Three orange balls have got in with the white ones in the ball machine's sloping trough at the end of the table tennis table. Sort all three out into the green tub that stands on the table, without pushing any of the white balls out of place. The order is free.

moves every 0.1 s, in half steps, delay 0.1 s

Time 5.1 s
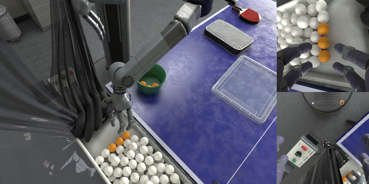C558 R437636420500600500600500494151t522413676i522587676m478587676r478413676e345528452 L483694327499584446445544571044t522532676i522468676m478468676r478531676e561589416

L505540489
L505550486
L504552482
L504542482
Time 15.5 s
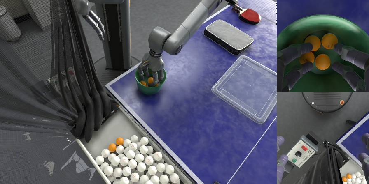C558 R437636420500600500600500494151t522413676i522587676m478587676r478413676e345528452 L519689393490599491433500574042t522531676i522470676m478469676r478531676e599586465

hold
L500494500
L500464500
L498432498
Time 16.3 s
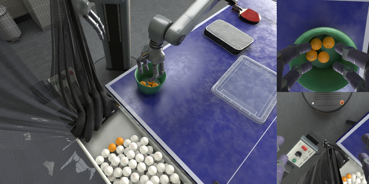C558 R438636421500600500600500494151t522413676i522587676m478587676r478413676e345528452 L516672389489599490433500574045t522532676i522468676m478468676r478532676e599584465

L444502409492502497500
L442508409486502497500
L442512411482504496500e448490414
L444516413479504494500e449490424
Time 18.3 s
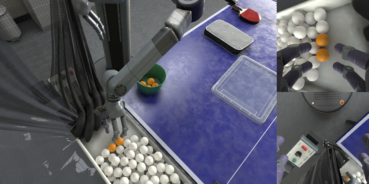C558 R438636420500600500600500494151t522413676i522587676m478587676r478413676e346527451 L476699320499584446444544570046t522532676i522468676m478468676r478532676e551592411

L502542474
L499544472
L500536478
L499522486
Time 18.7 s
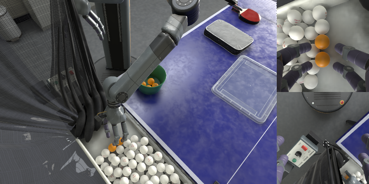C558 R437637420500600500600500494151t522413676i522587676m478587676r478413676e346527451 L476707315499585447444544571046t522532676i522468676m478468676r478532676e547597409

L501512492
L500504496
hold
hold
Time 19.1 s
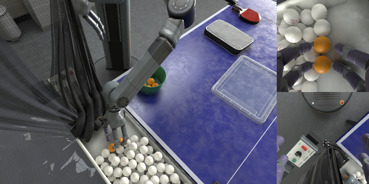C558 R437636420500600500600500494151t522413676i522587676m478587676r478413676e346527451 L476710313499584446444544570046t522532676i522468676m478468676r478531676e545599409

Lt500495500i500505500m500505500r500495500
hold
Lt500495500i500505500m500505500r500495500
Lt500495500i500505500m500505500r500495500
Lt500499500i500501500m500502500r500499500
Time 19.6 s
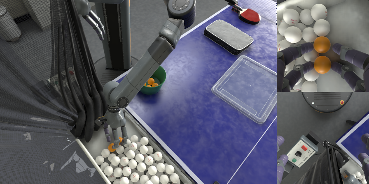C558 R437637420500600500600500494151t522413676i522587676m478587676r478413676e346527451 L476710313499584446444544570036t522527676i522472676m478472676r478527676e545599409

Lm500502499r500499499
Lr500499499
hold
hold
hold
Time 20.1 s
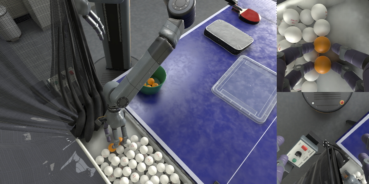C558 R437636420500600500600500494151t522413676i522587676m478587676r478413676e346527451 L476710313499584446444544570034t522526676i522473676m478473676r478527676e545599409

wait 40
L498494502
L496484504
L495466511
L492448519
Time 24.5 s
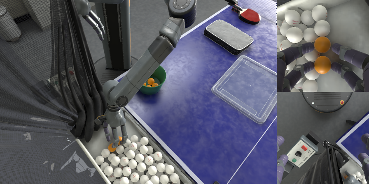C558 R437637420500600500600500494151t522413676i522587676m478587676r478413676e346527451 L476708314499584446444544570034t522526676i522473676m478473676r478527676e545598409

L492440527e524460504
L497440534
L501456530
L501480514
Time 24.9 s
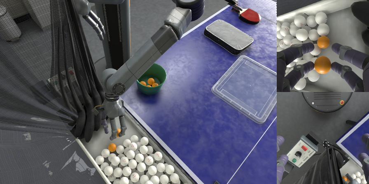C558 R437637420500600500600500494151t522413676i522587676m478587676r478413676e345528452 L475695320498584446444544570034t522526676i522473676m478473676r478527676e551590410

R500500500 L500498502502500500500
hold
hold
hold
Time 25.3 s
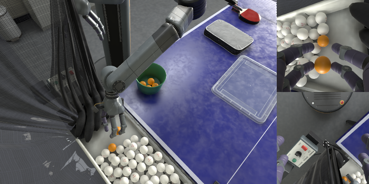C558 R437637420500600500600500494151t522413676i522587676m478587676r478413676e345528452 L475694321499584447444544571034t522526676i522473676m478473676r478527676e552589411

hold
hold
hold
hold
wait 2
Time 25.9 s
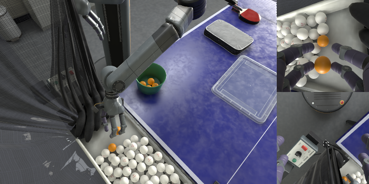C558 R437636420500600500600500494151t522413676i522587676m478587676r478413676e345528452 L475694321499585447444544571034t522526676i522473676m478473676r478527676e552589411

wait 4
L512474519502500500500
L524448540504500502500
L533430553506498501500
L538426561510496503500
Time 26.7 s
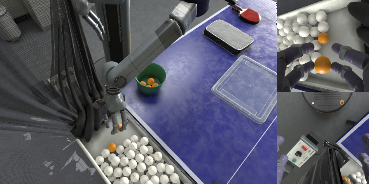C558 R437637420500600500600500494151t522413676i522587676m478587676r478413676e345528452 L477689325498585448444543571034t522526676i522473676m478473676r478527676e558586413

L542430564514496505500
L545438570518496504500
L547446576520496504500
L549454580520496504500e558482559
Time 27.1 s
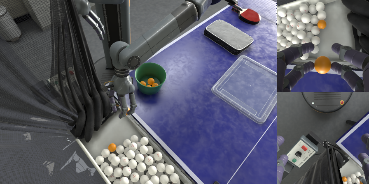C558 R437636420500600500600500494151t522413676i522587676m478587676r478413676e345528452 L486674339497590456441534573034t522526676i522473676m478473676r478527676e572579424

L552464584522494504500e554488559
Re500500498 L554474585523494506500e552498566
L556486585523494506500
L556494587523496506500
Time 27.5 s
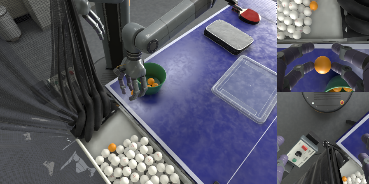C558 R437636420500600500600500494151t522413676i522587676m478587676r478413676e345528451 L497666358494595469437521575034t522526676i522473676m478473676r478527676e585577438

L554496589520496504500
L554500589518496504500
L552502586516496505500
L549502580514496503500
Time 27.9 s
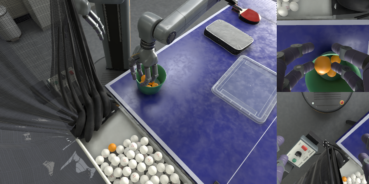C558 R437636420500600500600500494151t522413676i522587676m478587676r478413676e345528452 L509665377491598482435508575034t522526676i522473676m478473676r478527676e595580455

L540502567512498501500
L530502547508498501500
L516502527
hold
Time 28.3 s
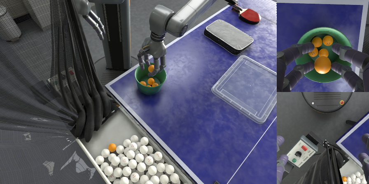C558 R437636420500600500600500494151t522413676i522587676m478587676r478413676e345528452 L518665392489599489433501574034t522526676i522473676m478473676r478527676e600584471

hold
hold
hold
hold
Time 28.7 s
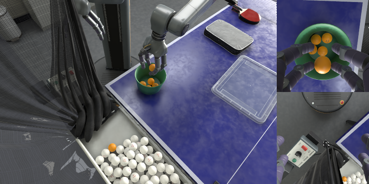C558 R437636420500600500600500494151t522413676i522587676m478587676r478413676e345528452 L518665393489599490433500574034t522526676i522473676m478473676r478527676e600584473

hold
hold
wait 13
L506522503
L513546507
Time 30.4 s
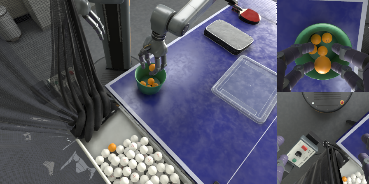C558 R437636420500600500600500494151t522413676i522587676m478587676r478413676e345528452 L518665393489599490433500574034t522526676i522473676m478473676r478527676e600584472

L513562507
L509568505500500500500
L504560502
L500548500
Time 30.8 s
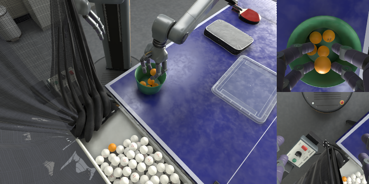C558 R438636420500600500600500494151t522413676i522587676m478587676r478413676e345528452 L521678394489599491433500574034t522526676i522473676m478473676r478527676e600585472

L498530500t500501500i500499500m500500499r500500499
L500514500t500504500i500496500m500497500r500503500
Lt500506500i500495500m500495500r500505500
L500500502
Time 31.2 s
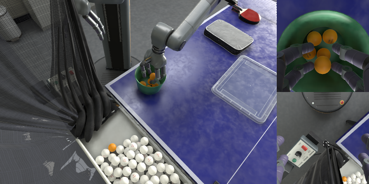C558 R437636420500600500600500494151t522413676i522587676m478587676r478413676e345528452 L521685394490599491433500574036t522528676i522472676m478472675r478528675e600586470

hold
hold
hold
hold
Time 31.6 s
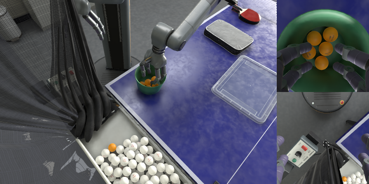C558 R437636420500600500600500494151t522413676i522587676m478587676r478413676e345528452 L521685394490599490433500574045t522532676i522468676m478468676r478532676e600586470

hold
hold
hold
L498466498
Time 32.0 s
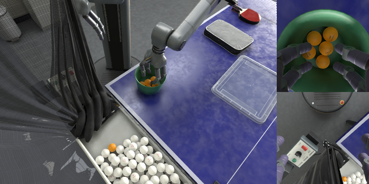C558 R437636420500600500600500494151t522413676i522587676m478587676r478413676e345528452 L521685394489599490433500574045t522532676i522468676m478468676r478532676e600586470

L495434492
L481426472
Re502500500 L465436449e484478439
L451466428
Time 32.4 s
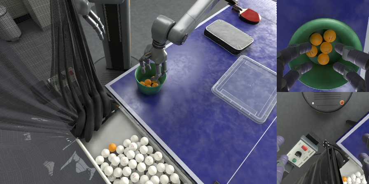C558 R438636421500600500600500494151t522413676i522587676m478587676r478413676e345528452 L519674392489599490433500574045t522532676i522468676m478468676r478532676e600585470

L444494415498502498500
L440512415494502497500
L440512415490502497500
L440512417486502497500
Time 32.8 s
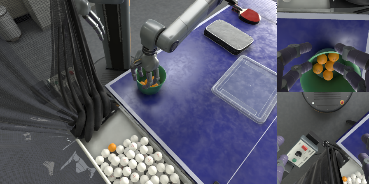C558 R437637420500600500600500494151t522413676i522587676m478587676r478413676e345528452 L507671374491599489433502575045t522532676i522468676m478468676r478532676e592580449

L440514417482504498500e449492428
L440516417480506496500
L442516415479506494500
L442522417477504494500
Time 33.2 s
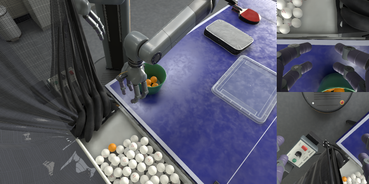C558 R437637420500600500600500494151t522413676i522587676m478587676r478413676e345529452 L494674356493597478436513576045t522532676i522468676m478468676r478532676e580579431

L444528419476504496500
L447538421478506496500
L451544420477506494500
L453552424477506494500
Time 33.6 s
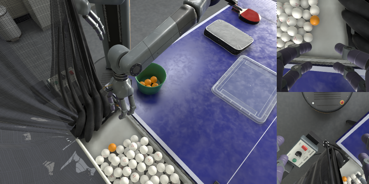C558 R437636420500600500600500494151t522413676i522587676m478587676r478413676e345529452 L482679337496593464439527575045t522532676i522468676m478468676r478532676e565581418

L455556428480504496500e428526460
L460560433484504495500e431530466
L467560441486504497500e437536474
L476554454488502499500e450534482
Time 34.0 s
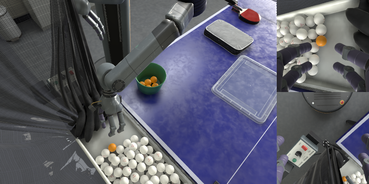C558 R437636420500600500600500494151t522413676i522587676m478587676r478413676e345528452 L472691320499588452443539572045t522532676i522468676m478468676r478532676e549587409

L483542465492502499500
L492522481
L500510496
hold
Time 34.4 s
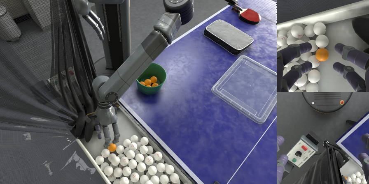C558 R437637420500600500600500494151t522413676i522587676m478587676r478413676e345528452 L468700312499585447444543571045t522532676i522468676m478468676r478532676e540593406

hold
hold
L499524486
L500544474
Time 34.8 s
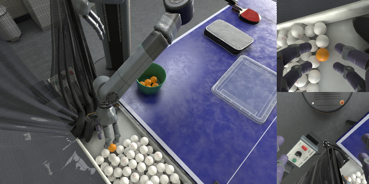C558 R437636420500600500600500494151t522413676i522587676m478587676r478413676e345528452 L468700312499585447445544571045t522532676i522468676m478468676r478532676e540593406

L499546472
L500536476
L501524486
L499512494
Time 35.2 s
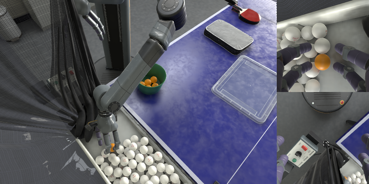C558 R437637420500600500600500494151t522413676i522587676m478587676r478413676e345528452 L468709306499585447444543571045t522532676i522468676m478468676r478532676e534599406

L500504496
hold
hold
Lt500495500i500504500m500504500r500497500
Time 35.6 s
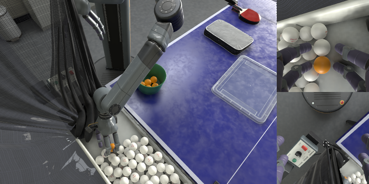C558 R437636420500600500600500494151t522413676i522587676m478587676r478413676e345528452 L467710305499585447445544571045t522532676i522468676m478468676r478532675e533601406

Li500505500m500505500r500496500
Lt500495500i500505500
Lt500495500i500505500m500505500r500496500
Li500504500m500499500r500496500
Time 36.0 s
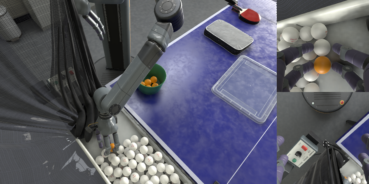C558 R437636420500600500600500494151t522413676i522587676m478587676r478413676e345528452 L467711305499585447445544571035t522527676i522473676m478472676r478528675e533601406

Lm500499500
Li500501500m500502500r500499500
Lr500501500
L500496500r500501500
